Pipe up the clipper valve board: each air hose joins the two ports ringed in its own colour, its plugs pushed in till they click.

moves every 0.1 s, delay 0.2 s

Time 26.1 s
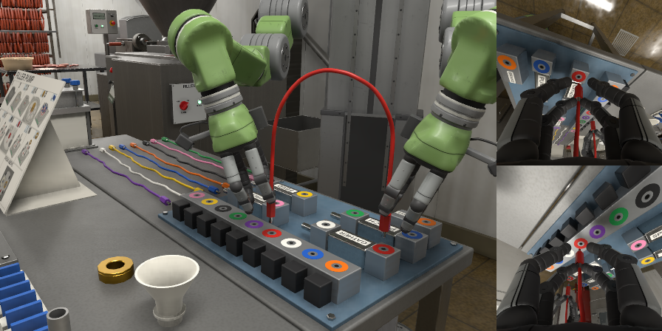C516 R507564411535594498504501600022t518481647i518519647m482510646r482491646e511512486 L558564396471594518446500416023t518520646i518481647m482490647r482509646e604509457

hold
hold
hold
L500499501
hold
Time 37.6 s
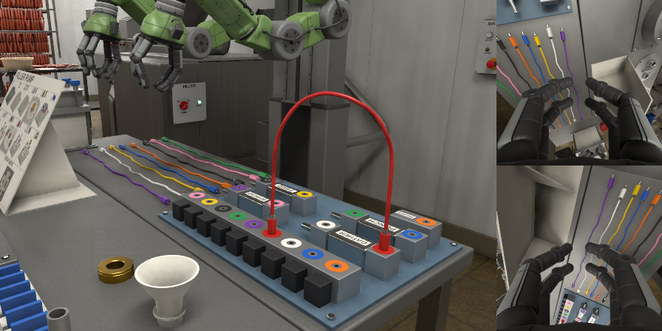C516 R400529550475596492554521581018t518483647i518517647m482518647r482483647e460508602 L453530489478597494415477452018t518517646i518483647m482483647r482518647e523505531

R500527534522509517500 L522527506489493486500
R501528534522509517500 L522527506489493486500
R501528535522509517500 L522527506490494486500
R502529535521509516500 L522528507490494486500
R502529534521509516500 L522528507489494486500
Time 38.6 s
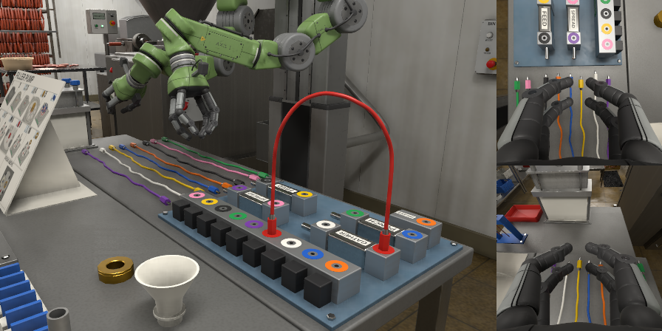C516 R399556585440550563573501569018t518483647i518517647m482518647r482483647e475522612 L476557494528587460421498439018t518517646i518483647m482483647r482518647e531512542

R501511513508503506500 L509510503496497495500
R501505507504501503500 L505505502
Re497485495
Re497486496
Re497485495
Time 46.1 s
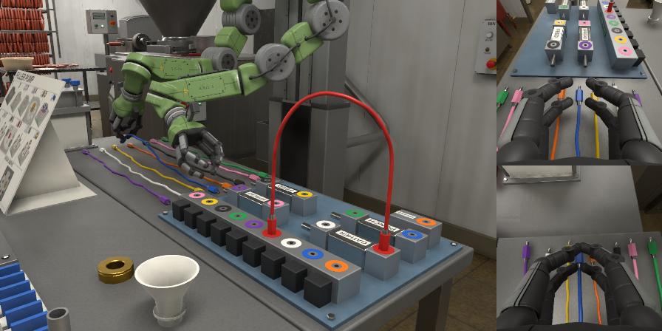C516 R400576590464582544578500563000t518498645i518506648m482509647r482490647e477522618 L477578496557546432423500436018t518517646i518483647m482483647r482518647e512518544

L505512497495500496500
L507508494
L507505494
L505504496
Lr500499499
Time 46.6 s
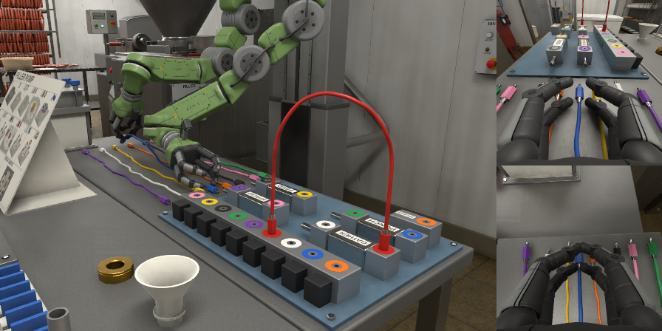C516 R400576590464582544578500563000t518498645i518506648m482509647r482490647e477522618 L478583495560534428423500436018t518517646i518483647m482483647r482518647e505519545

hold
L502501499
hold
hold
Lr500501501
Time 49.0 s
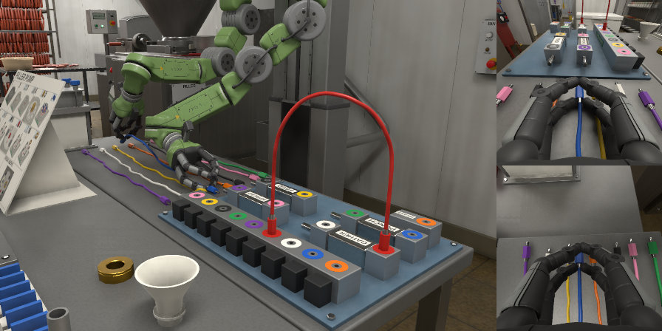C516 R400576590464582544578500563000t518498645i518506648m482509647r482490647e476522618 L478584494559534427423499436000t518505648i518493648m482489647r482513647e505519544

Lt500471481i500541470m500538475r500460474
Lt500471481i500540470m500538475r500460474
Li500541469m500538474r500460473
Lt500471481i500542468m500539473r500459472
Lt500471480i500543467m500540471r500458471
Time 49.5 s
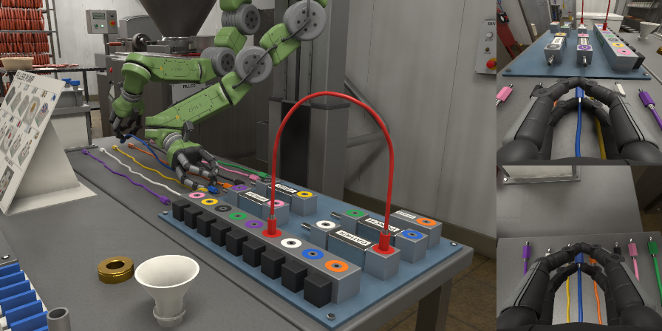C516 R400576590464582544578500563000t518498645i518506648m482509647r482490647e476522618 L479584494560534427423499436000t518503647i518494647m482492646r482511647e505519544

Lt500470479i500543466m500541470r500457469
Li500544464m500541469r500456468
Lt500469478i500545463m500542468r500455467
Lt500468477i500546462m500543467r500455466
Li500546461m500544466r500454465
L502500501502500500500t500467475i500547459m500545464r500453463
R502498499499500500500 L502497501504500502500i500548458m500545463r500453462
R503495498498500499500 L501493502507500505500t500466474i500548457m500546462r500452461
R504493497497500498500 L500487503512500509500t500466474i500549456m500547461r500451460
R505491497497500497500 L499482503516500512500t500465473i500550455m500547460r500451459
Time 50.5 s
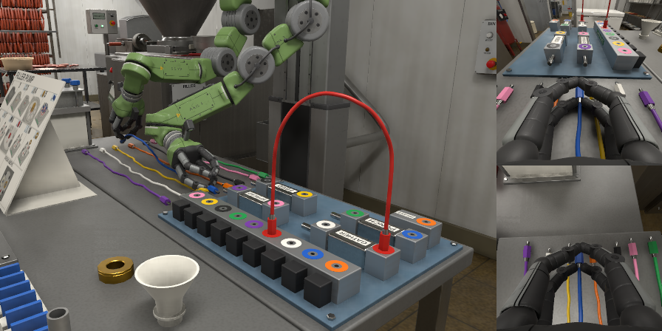C516 R400575590464583543578501563000t518498645i518506648m482509647r482490647e477522618 L479583495558540429423500436000t518503646i518494647m482492646r482511647e509519544

R506490496496500497500 L498479503519500515500t500465472i500550453m500548458r500450457
R505490495495500496500 L497478504520500516500t500464471i500551452m500549457r500450456
R505490494495500496500 L497478504520500516500i500551451m500549456r500449455
R504488493495499496500 L496477504520500516500t500463470i500552449m500550454r500448453
R503485491494497496500 L495476505519499516500t500463469i500552448m500550453r500448452
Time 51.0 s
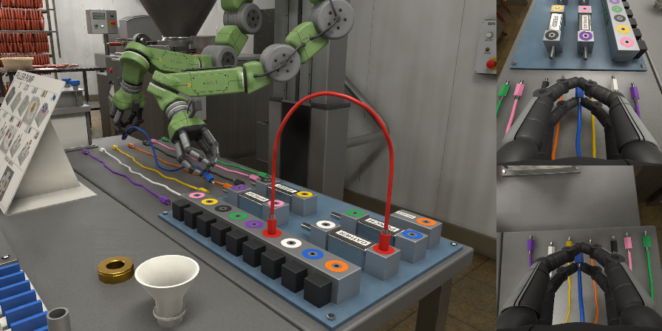C516 R403570587470588537578500563000t518498645i518506648m482509647r482490647e476520618 L477574497542574448423500437000t518502646i518494647m482492646r482510647e525517543

R502480487493495496500 L493472506517498516500t500462468i500553447m500551452r500447451
R500473481492492495500e494487495 L491469508514497516500t500462467i500553445m500551450r500447449e505496498
R497466475490490494500 L488464509512496516500t500461467i500554444m500552449r500447448
R495462471488488494500 L486462511511496516500t500461466i500554443m500552448r500446447
R494460468487486494500 L485460512511495515500
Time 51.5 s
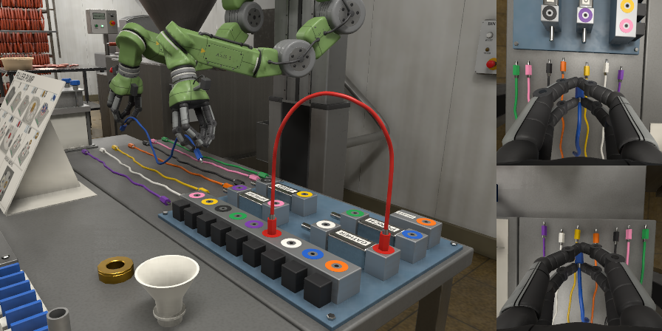C516 R403557576475595519569504572000t518498645i518506648m482509647r482490647e474515616 L470557502515596476426495433000t518502646i518494647m482492646r482510647e532514543

R494458467487485494500 L484460512511495515500
R493458467487486494500 L484460512510495515500
R494458467487486494500 L484460512510495515500
R494458467487486494500 L484460512510494515500
R494458467487486494500 L484460512510494516500
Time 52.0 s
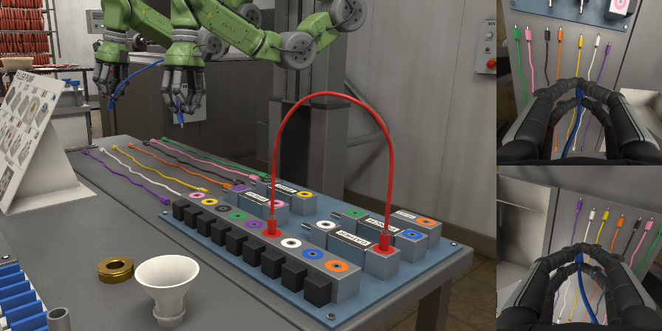C516 R400536558485598491549515586000t518498645i518506648m482509647r482490647e465506609 L461536508489599494435488425000t518502645i518494647m482492646r482510647e531509541

R494459467487486495500 L484460512510495516500
R494459467487485495500 L484460513511495515500
R495461469487486495500 L485463513510495514500
R495464472489488495500 L486467511509496513500
R497472478491491496500 L489474509507497511500
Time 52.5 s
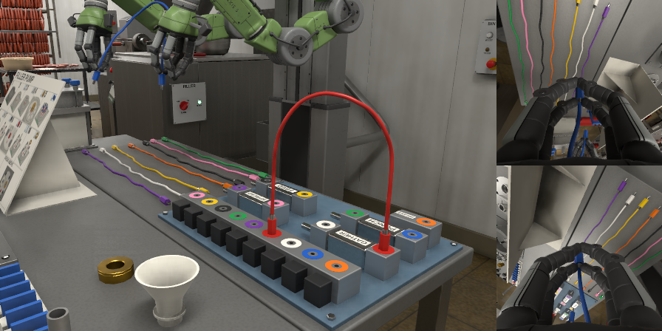C516 R397515540500595468529531591000t518498645i518506648m482509647r482490647e452495601 L451516515463592508446486417000t518502645i518494647m482492646r482510647e527507538

R498481485494494497500 L493482506505498508500
R500489492496497498500 L497490504503499504500
L500495503
Le512485507
hold
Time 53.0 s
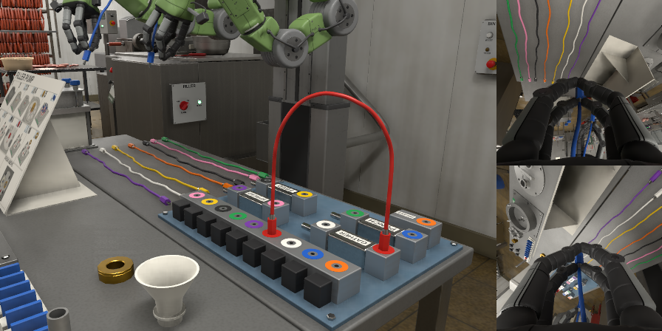C516 R396508534507592461523537590000t518498645i518506648m482509647r482490647e446489597 L448509517454588513449486415000t518502645i518494647m482492646r482510647e525508536

L501500500
Le512486507
hold
R501500500 L501500500
R501500501 Le513486507
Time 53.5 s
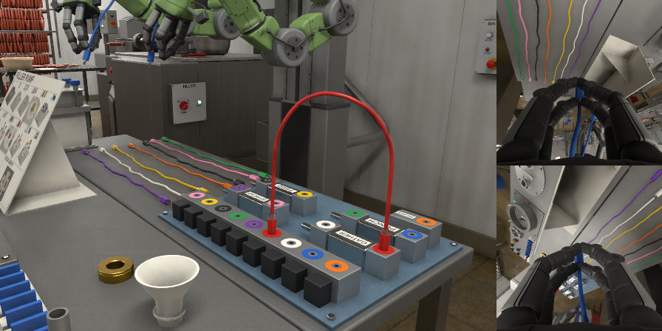C516 R396508534506592461523537590000t518498645i518506648m482509647r482490647e446490597 L448509517454588513449486415000t518502645i518494647m482492646r482510647e525508536

hold
L501499500
Le512486506
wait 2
Lt500475481i500544463
Lt500508499i500510492
Lt500517501i500489499
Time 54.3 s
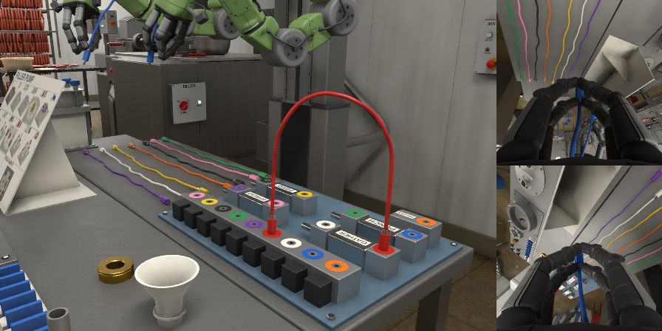C516 R396508534506592461523537590000t518498645i518506648m482509647r482490647e446490597 L448510517454588513449486415000t518503646i518494647m482492646r482510647e525508536

hold
Li500485502
hold
hold
hold
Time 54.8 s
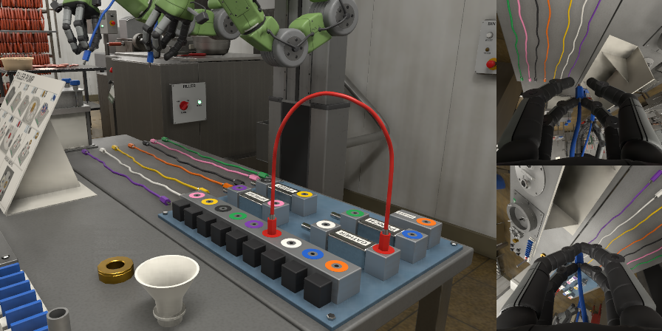C516 R396508534506592461523537590000t518498645i518506648m482509647r482490647e446490597 L448510517454588513449486415021t518519646i518482646m482492646r482510647e525508536

hold
hold
L502499501
L502499502
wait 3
Rt500509492i500470478
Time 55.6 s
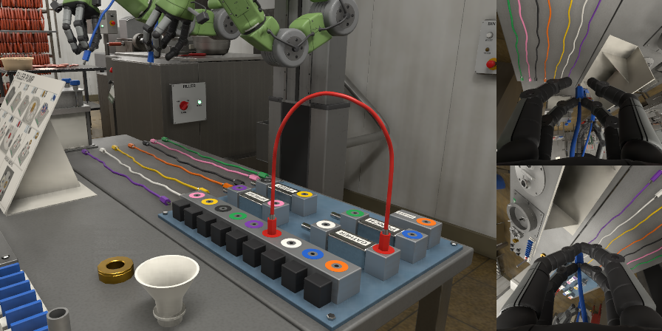C516 R396508534506592461523537590000t518498645i518506648m482509647r482490647e446490597 L448509518454588513449486415022t518519647i518481646m482492646r482510647e525508536

Rt500482501i500511499
Ri500511499
Ri500514500
Ri500510501
hold
hold
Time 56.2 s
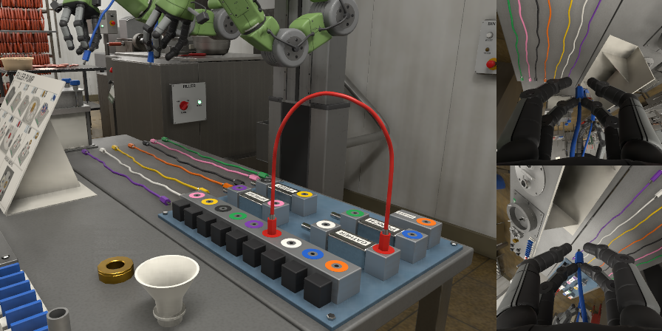C516 R396508534506592461523537590021t518481646i518517646m482509647r482490647e446490597 L448509517454588513449486415022t518519647i518481646m482492646r482510647e525508536

hold
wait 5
B501503502
B503509509
R502499500 L502499499 B506518519
B509528529
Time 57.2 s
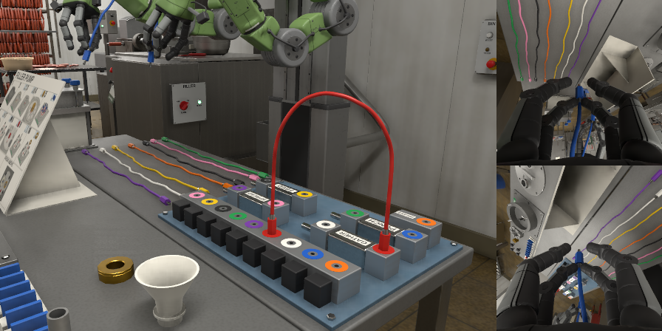C516 R397508531507591460522537590022t518480646i518519646m482509647r482490647e446490595 L450509515454588512451486414022t518519647i518481646m482492646r482510647e526508535

B511537538
B513545546
B515552553
B517558559
B517562564
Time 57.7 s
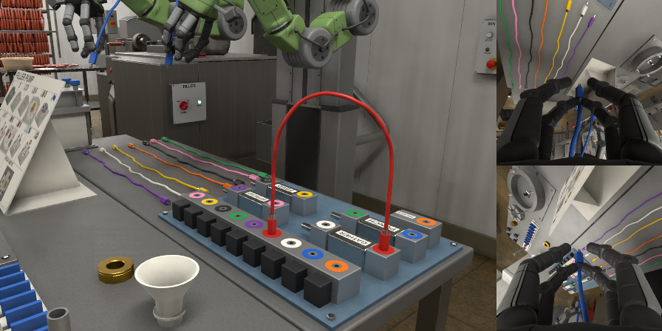C516 R416508494512592462509537592022t518480646i518519646m482509647r482490647e456490564 L470510486453588506463486408022t518519647i518481646m482492646r482510647e544508516

B517565567
B518567569
R503498501 B518567568
B518564566
B517561563
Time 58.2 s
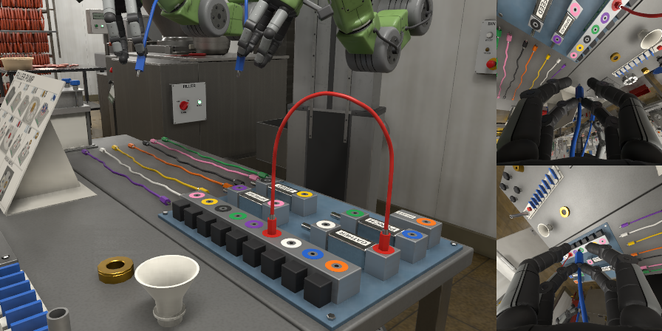C516 R466508434522592467485537592022t518480646i518519646m482509647r482490647e482490518 L520509440452588493488486402022t518519647i518481646m482492646r482510647e579508491

B516556559
B514551552
B512543545
B510535536
B508526527
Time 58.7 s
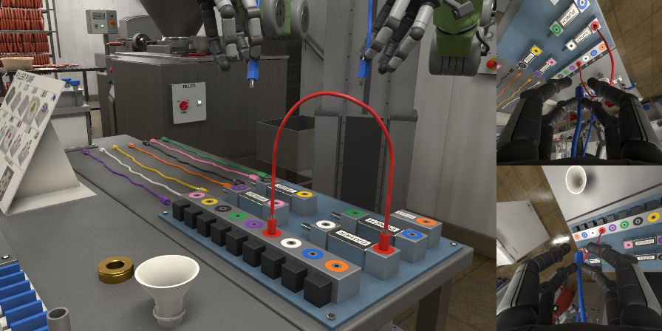C516 R511508400527592472467537587022t518480646i518519646m482509647r482490647e513490484 L564509417454588484507486401022t518519647i518481646m482492646r482510647e613508478

B506516517
hold
hold
L496499503
hold
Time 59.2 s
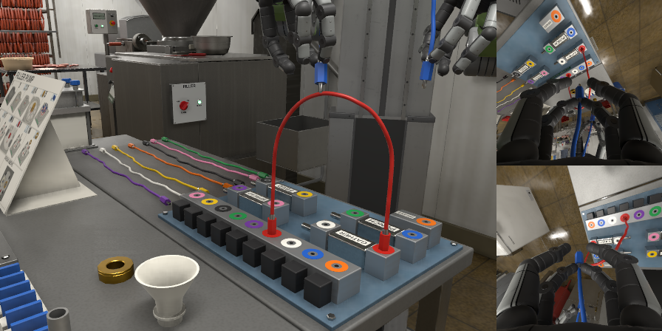C516 R521508394529592473464537586022t518480646i518519646m482509647r482490647e522490475 L572509413455588483511486402022t518519647i518481646m482492646r482510647e622508475

hold
hold
hold
hold
hold
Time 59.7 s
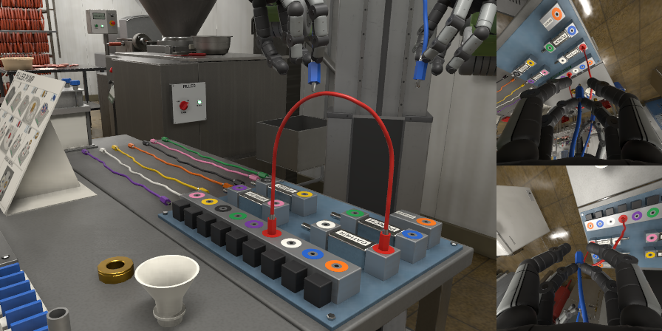C516 R521508394529592473464537586022t518480646i518519646m482509647r482490647e522490475 L573509413455588482511486402022t518519647i518481646m482492646r482510647e622508475

hold
hold
hold
hold
hold
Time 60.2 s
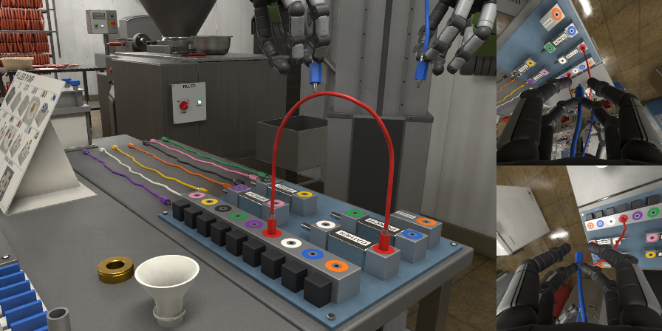C516 R520508395529592473464537586022t518480646i518519646m482509647r482490647e522490475 L572509413455588482511486402022t518519647i518481646m482492646r482510647e622508475

R501506500502500500500 L501506501
R501514500504500500500 L501514501501500499500
R501528500507500500500 L502527501502500498500
R502539499509499499500 L503538502504499497500
R502550498512499499500 L503549502504499496500
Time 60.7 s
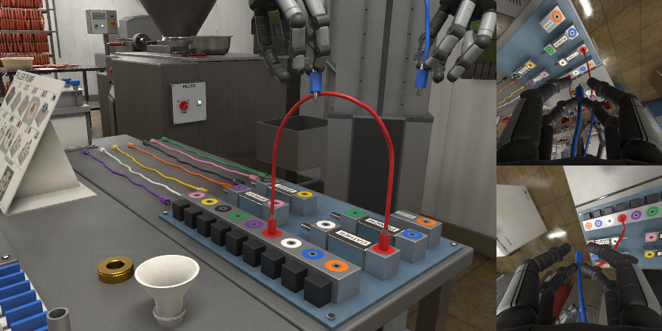C516 R521517394529593480464530588022t518480646i518519646m482509647r482490647e522491474 L573518413457589484511488401022t518519647i518481646m482492646r482510647e622512476

R502555498513500499500 L503553502504500495500e504519512
R502557498514500500500 L504556502505500495500
R503556499513499500500 L504556502505499496500
R503553499511499500500 L504552502503499497500
R502550500509500500500 L503548502502499497500
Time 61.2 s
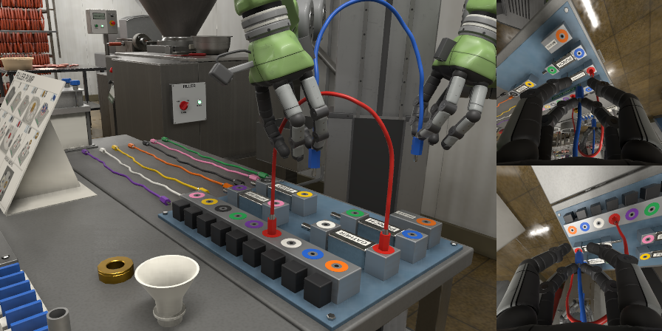C516 R522546393531595503462509592022t518480646i518519646m482509647r482490647e522496466 L574546414464593492512496401022t518519647i518481646m482492646r482510647e625522481

R501541501506501500500 L502540502502500498500
R501532501503500500500 L501532502501500499500
R501521501500500500500 L501521502
R501512501 L501512502
L501504501
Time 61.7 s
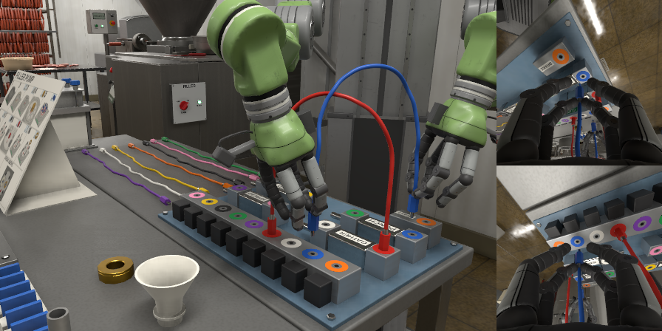C516 R523564393531594511462501593022t518480646i518519646m482509647r482490647e521500461 L575564414467594494512498401022t518519647i518481646m482492646r482510647e626527485

R500500501
hold
L500500500
hold
hold
hold
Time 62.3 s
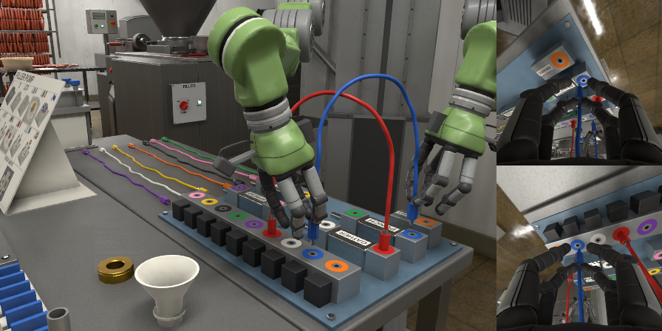C516 R522564393531594511463502593022t518480646i518519646m482509647r482490647e521501462 L575565414467594494512498401022t518519647i518481646m482492646r482510647e627528486

R500500501 L501500500
R500501500 L501501499
R500503500 L500502497
R501504500 L500503496
R501505499 L501504496
R501504499 L501505498
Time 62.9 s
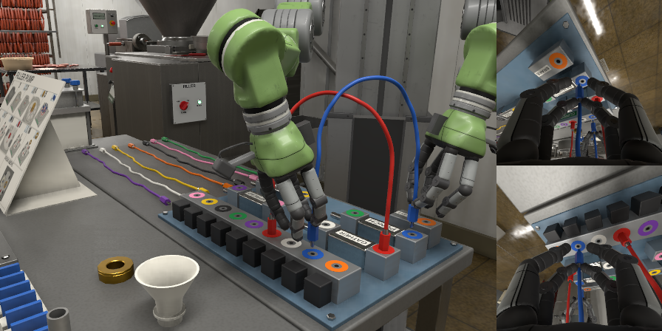C516 R522566393531594511463502593022t518480646i518519646m482509647r482490647e521501461 L575566413467594494512498401022t518519647i518481646m482492646r482510647e626528485

R500505501 L501505499
R500505502 L500505501
R500504501 L500505501
R501503501 L500504501
hold
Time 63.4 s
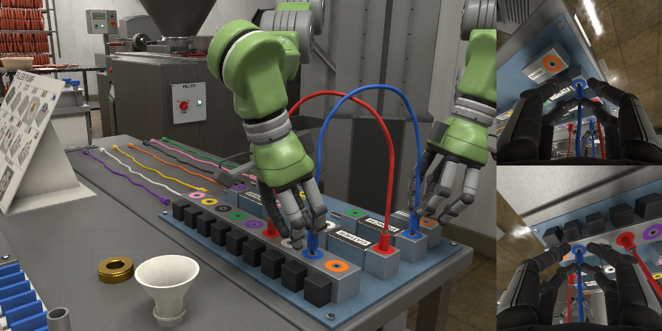C516 R522568392531594511463502593022t518480646i518519646m482509647r482490647e521502461 L575568412466594494512498401022t518519647i518481646m482492646r482510647e626528485

R500503501
R500503501
hold
hold
hold
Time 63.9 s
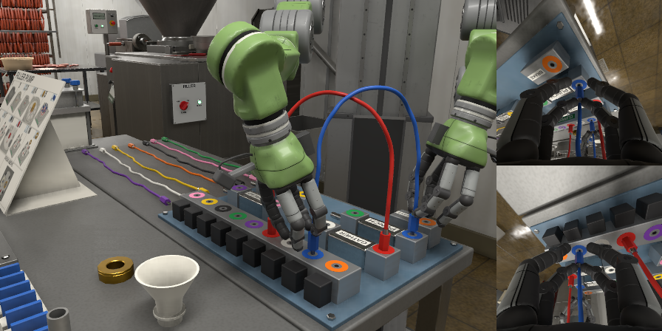C516 R523568392532594511463502593022t518480646i518519646m482509647r482490647e521502460 L575568412466594494512497401022t518519647i518481646m482492646r482510647e626528485

hold
R500503502 L501503501
R500504502 L501506502
L501509502
L501513502
L502516502
L502517503
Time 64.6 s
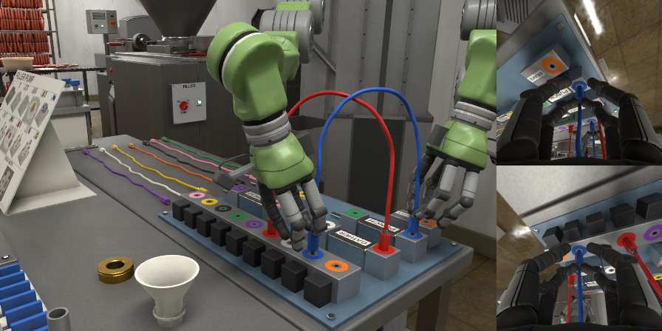C516 R523568392532594510463502593022t518480646i518519646m482509647r482490647e521502460 L575569412466594493512497401022t518519647i518481646m482491646r482511647e627528485

L501515502
hold
R500505501
R500507501 L502511502
R500511502 L501508502
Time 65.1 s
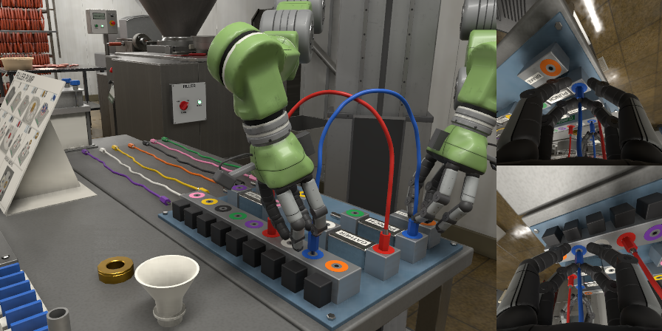C516 R523569392532594510463503593022t518480646i518519646m482509647r482490647e521502460 L575571412464593492512496401022t518519647i518481646m482492646r482511647e627529486

R501514502 L501504501
R501517504 L500500501
R501518504i500501500 L500498501
R500515504 L500497501
hold
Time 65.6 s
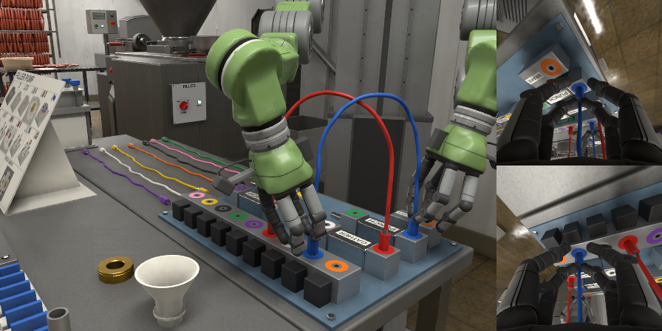C516 R523571392532594510463503593022t518480646i518519646m482509646r482490647e520502460 L575571412466594493512497401022t518519647i518481646m482492646r482511647e626529485

R500514504
R501509504
R501504503
R501500502
R501498502
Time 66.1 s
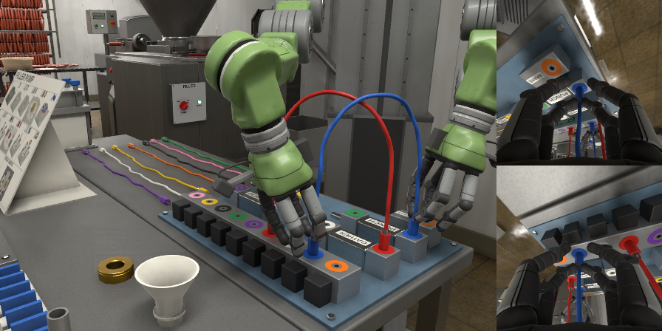C516 R523571392532594511463502593023t518480646i518520646m482509647r482490647e520502460 L575570412467594494512498401022t518519647i518481646m482492646r482511647e626529485

R501497502
hold
hold
hold
hold
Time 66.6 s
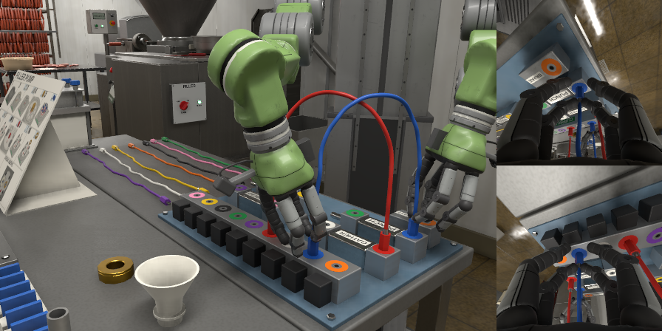C516 R523571392531594511463502593023t518480646i518520646m482509647r482490647e521503461 L575570412467594494512498401022t518519647i518481646m482492646r482511647e626528485

L500496501
hold
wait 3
Rt500503500i500497500m500475483r500525484 Lt500498500i500502500m500522485r500475484
Rm500511499r500490499 Lm500488500r500509499
R500498502t500502500m500513499r500489499 L501497501m500486500r500510499
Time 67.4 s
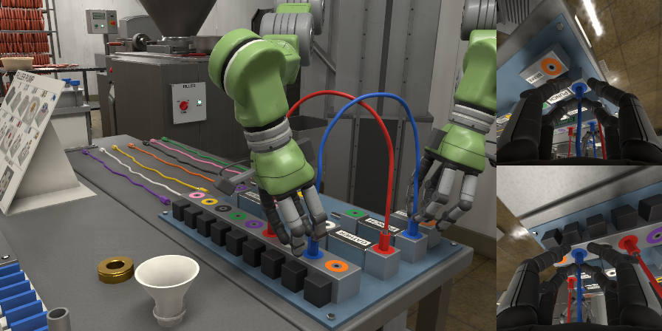C516 R523571392531595511463502593022t518481646i518519646m482509647r482490647e521503461 L575570412467594494512498401022t518519647i518481646m482492646r482510647e626528485

R500499501i500499500m500514500r500488500 L501499501m500486500r500512500
R499499502m500507501r500494501 L502501503m500494501r500506501
R499496501m500499501r500501501 L502497502m500501501r500500501
R497488500m500496501 L503488501m500504501r500497501
R496478499r500503500 L505478502
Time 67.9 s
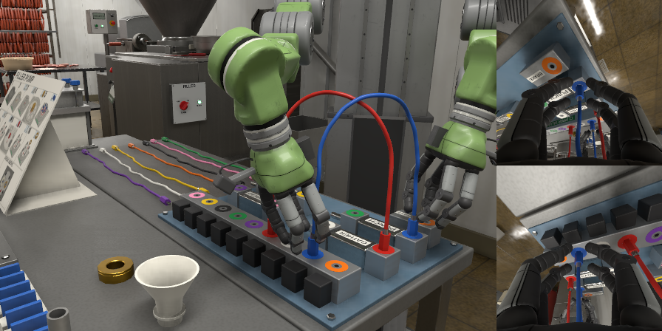C516 R522569392531594511463502593018t518483646i518517646m482521646r482480646e521502461 L575569412467594494512497401018t518517647i518483646m482479646r482520646e626528485

R496466500497500500500 L505467503499500500500
R496457502495500501500 L505459503498500501500
R497449504493500501500 L503451503498500503500
R499444504490500500500 L501447504497500503500
R500442504489500500500 L499444503496500504500
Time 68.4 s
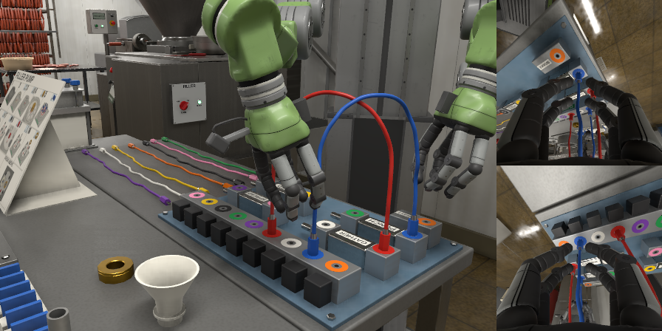C516 R520551392530595504463508592018t518483646i518517646m482517647r482482646e521499464 L577551413465593491512495401018t518517647i518483646m482482647r482517647e626525483

R501441504488500501500 L499443503496500504500
R501443503489499501500 L499445502497500504500
R501449503490499500500 L499451502497501503500
R500460503492500500500 L500461502498501503500
R500472503494500500500 L500473502498500502500
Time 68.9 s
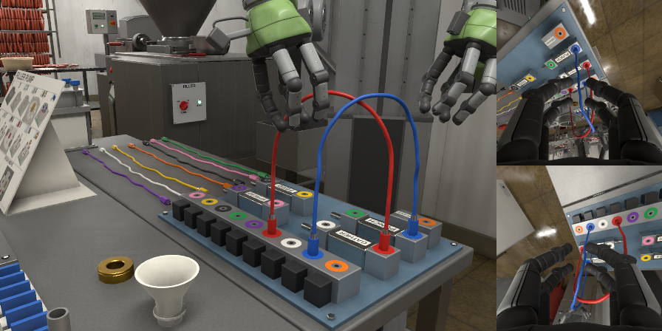C516 R520520393529594483462528588018t518483646i518517646m482517647r482482646e521493471 L577521414458590484512489401018t518517647i518483646m482482647r482517647e624515479

R500485502 L500485502
R501493501499500500500
hold
hold
R500500501
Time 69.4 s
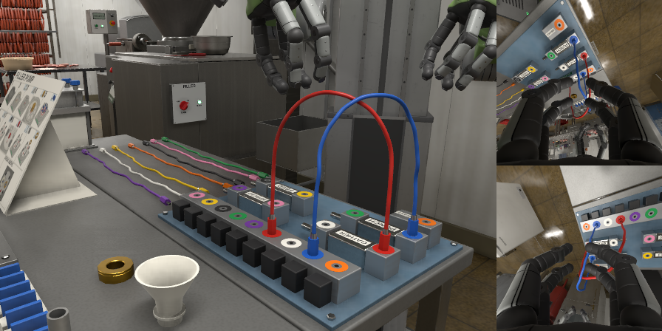C516 R520514393529593479463532587018t518483646i518517646m482517647r482482646e521491472 L576515414457589483513488402018t518517647i518483646m482483647r482517647e624511478

L501499501
hold
R500500502
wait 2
R500499501
hold
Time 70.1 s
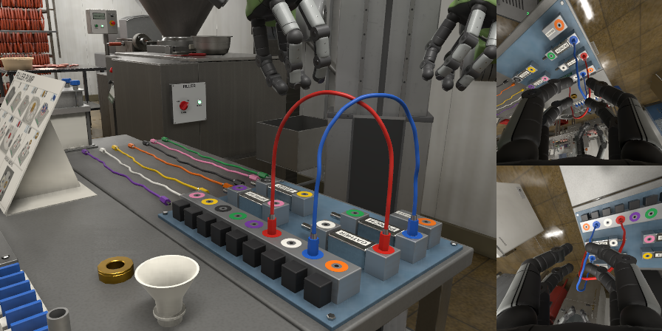C516 R520515393529593479462532587018t518483646i518517646m482517647r482482646e521491473 L577515414457589483513488402018t518517647i518483646m482483647r482517647e624511478

hold
B498495495
B493487486
B488477475
B483469465
B479460456
B474453448
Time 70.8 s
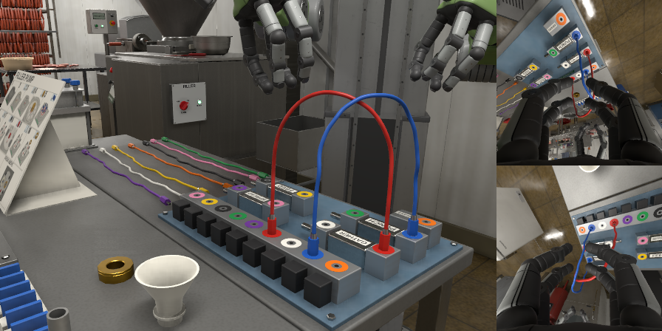C516 R506515403527594477468531589018t518483646i518517646m482517647r482482646e511491483 L564516420456589487507488401018t518517647i518483646m482483647r482517647e614511482

B471448442
B468444437
B466441433
B465440431
B465440430
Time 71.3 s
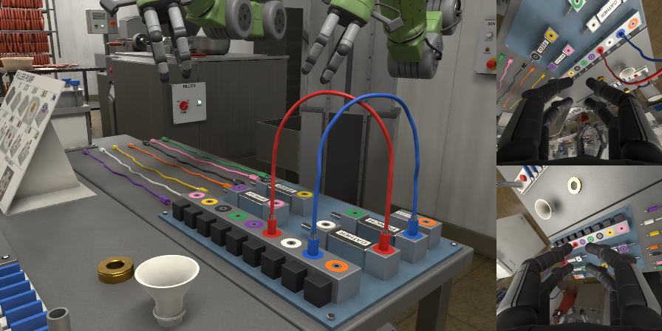C516 R458515446522593472488531594018t518483646i518517646m482517647r482482646e482491523 L519516451454589496485488402018t518517647i518483646m482483647r482517647e582511500

B466440432
B467443436
B470447441
B474453447
B478459454
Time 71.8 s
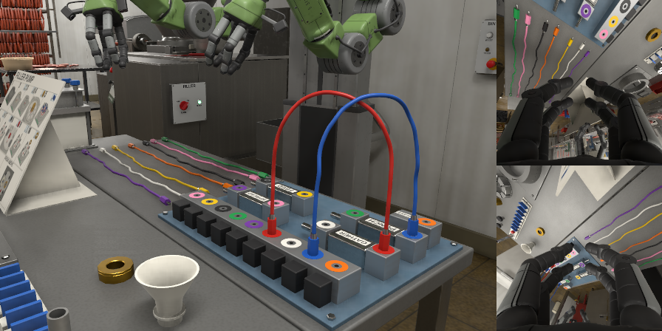C516 R421515500516593467509532594018t518483646i518517646m482517647r482482646e460491573 L481515491455589506464488407018t518517647i518483646m482483647r482517647e552511527

B482467463
B487476473
B492485483
hold
hold
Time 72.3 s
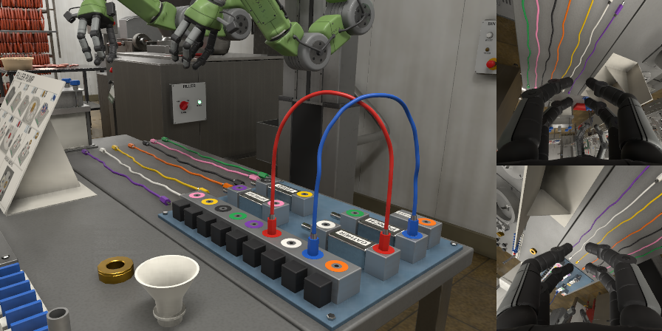C516 R405515538511593465522532592018t518483646i518517646m482517647r482482646e453491600 L462515521456589512451488413018t518517647i518483646m482483647r482517647e539511543

hold
hold
hold
hold
R501502508502501502500 L502502502498501498500
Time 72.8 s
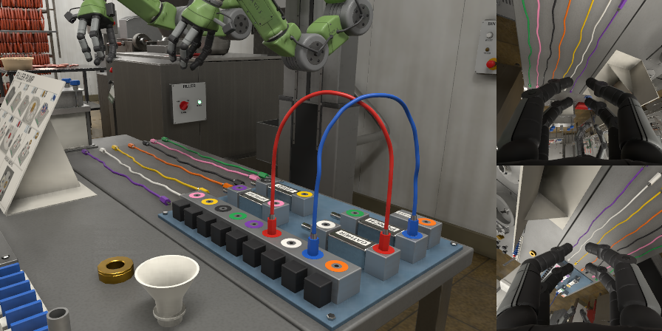C516 R405515537511593466522531592018t518483646i518517646m482517647r482482646e453491601 L463516519456589513451488413018t518517647i518483646m482483647r482517647e539511543

R501506511504503505500 L504506499497501496500
R503512516508506509500 L508512494495502493500
R504517523512509512500 L512517491493503490500
R505521530515511515500 L515522490491504487500
R505524534516513517500 L515525490490504486500
